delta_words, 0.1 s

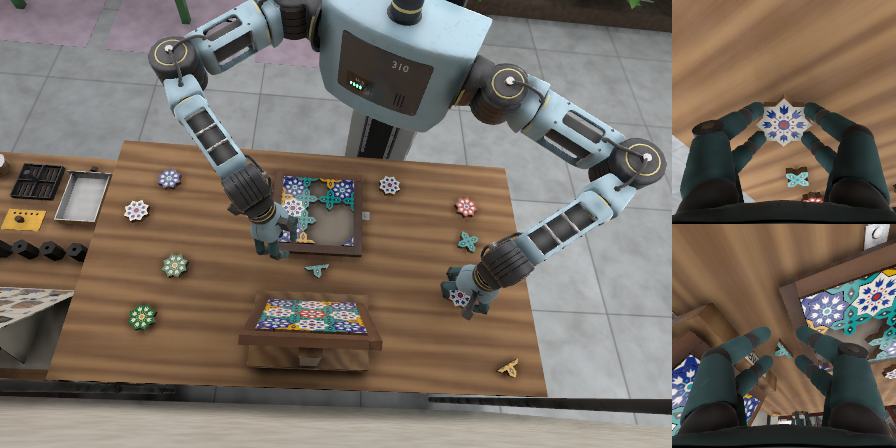R -58 809 320, 25 96 -10, 37 0 93, 26, tips 19 -21 131, 19 21 131, -19 20 130, -19 -20 131. L 362 838 215, 1 100 -1, -85 1 53, 39, tips 19 27 130, 19 -28 131, -19 -28 131, -19 27 131. Base. Camera 897, 7 91 42, 100 -8 0

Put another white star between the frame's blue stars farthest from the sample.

R left 5 near 23 tipnear 4 cw 25 tipright 5 open 1t500499501i500501500m500501500r500499500 L left 64 away 56 tipaway 1 cw 3 close 15t500490498i500517495m500516496r500484496 B500500500
